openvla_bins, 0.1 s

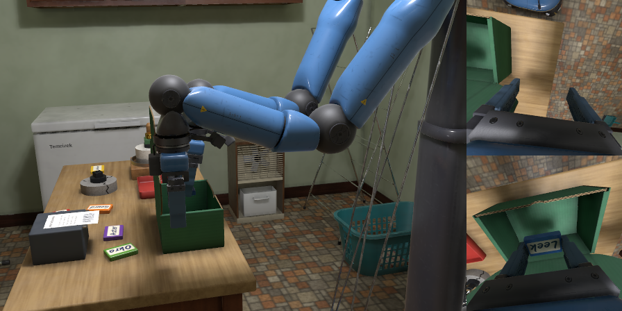R -119 74 1154, -18 96 23, 22 27 -94, 65. L -110 107 924, 2 96 27, 17 26 -95, 94. Base. Camera 1351, -2 -96 -27

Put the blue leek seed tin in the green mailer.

128 133 129 128 128 128 149 128 128 128 128 128 128 255 128 128 128
